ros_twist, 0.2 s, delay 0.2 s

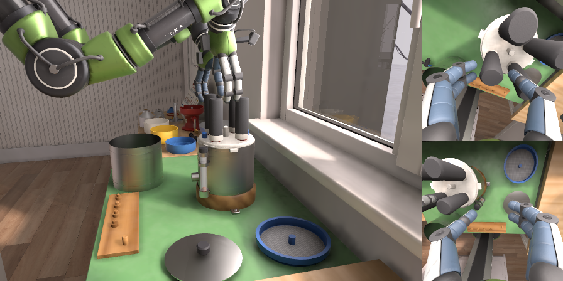R 624 -146 345, 11 5 -99, 10 -99 -4, 55, tips 0 -37 146, 12 35 146, -12 35 146. L 623 34 302, 0 0 -100, 38 -93 0, 55, tips 0 37 145, 12 -35 146, -12 -36 147. Base. Camera 450 -850 452, 18 94 -29, 98 -19 -1

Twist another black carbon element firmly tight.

right_twist: {linear: {x: 0.000, y: 0.004, z: 0.000}, angular: {x: 0.00, y: 0.00, z: 0.00}}
right_gripper: {position: 0.055}
right_thumb: {thumb_x: 0.000, thumb_y: 0.000, thumb_z: 0.000}
right_index: {index_x: 0.000, index_y: 0.000, index_z: 0.000}
right_middle: {middle_x: 0.000, middle_y: 0.000, middle_z: 0.000}
left_twist: {linear: {x: -0.015, y: 0.050, z: 0.130}, angular: {x: 0.00, y: 0.00, z: 0.02}}
left_gripper: {position: 0.055}
left_thumb: {thumb_x: 0.000, thumb_y: 0.000, thumb_z: 0.000}
left_index: {index_x: 0.000, index_y: 0.000, index_z: 0.000}
left_middle: {middle_x: 0.000, middle_y: 0.000, middle_z: 0.000}
cmd_vel: {linear: {x: 0.000, y: 0.000}, angular: {z: 0.00}}
